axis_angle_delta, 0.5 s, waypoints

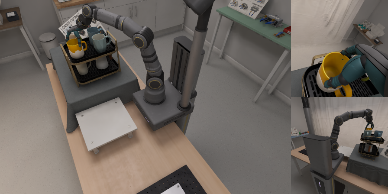R 407 -334 516, 27 21 -94, 61 -79 0, 73, tips 13 -1 105, 19 85 105, 3 83 105. Base. Camera 496 692 1095, -32 -59 -74, -88 48 -1

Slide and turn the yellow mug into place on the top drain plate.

position: -0.4 0.9 -0.4; rotation: 0.00 -0.02 1.00 3.8; gripper: 5.7; thumb: 0.2 4.1 -0.5; index: -0.2 -2.6 0.2; middle: 0.1 -1.7 -0.1
base: 0.0 -0.1 0.0
